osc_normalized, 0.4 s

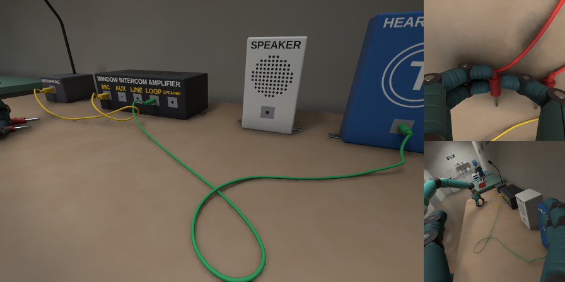R 482 -215 343, 19 98 -7, 94 -20 -29, 126, tips 0 -75 146, 12 74 147, -12 74 147. L 395 620 -2, 9 -9 -99, 69 72 0, 7, tips 0 14 128, 12 -10 128, -12 -11 130. Base. Head 23 24. Camera 187 36 169, 84 35 -41, 39 -92 0

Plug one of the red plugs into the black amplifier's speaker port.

[0.000, 0.000, 0.000, 0.000, 0.000, 0.000, -1.00, 0.000, 0.000, 0.000, 0.000, 0.000, 0.000, 0.000, 0.000, 0.000, 0.000, 0.000, 0.062, 0.000, 0.000, 0.000, 1.00, 0.000, -0.050, -0.032, 0.000, 0.046, -0.027, 0.000, 0.039, -0.022, 0.000, 0.000, 0.000, 0.000, 0.000]
